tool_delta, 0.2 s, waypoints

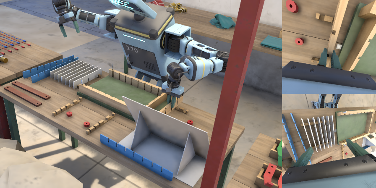R -407 691 1876, 35 90 -25, 79 -43 -44, 110. L 211 897 1407, 0 100 0, -82 0 58, 13. Base. Camera 960, 3 51 86, 100 -5 0

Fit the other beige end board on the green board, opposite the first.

R500500500 L500506468500500500487 B500500500
